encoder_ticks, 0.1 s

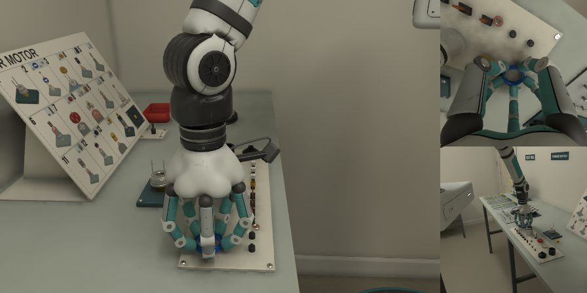R joints -57 64 83 0 33 -26, 384 495 877, 0 0 -100, 13 99 0, 36, tips 0 -26 146, 25 -8 146, 15 21 146, -15 21 146, -25 -9 146. Torso joints 861. Camera 161 889 1212, 42 -82 -39, -90 -44 -3
1403,2778,2987,2047,2425,1757,36,0,-26,146,25,-8,146,15,21,146,-15,21,146,-25,-9,146,861

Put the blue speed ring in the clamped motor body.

1428,2740,3011,2048,2440,1733,22,0,-20,144,15,-5,142,9,12,141,-9,13,142,-14,-5,141,861
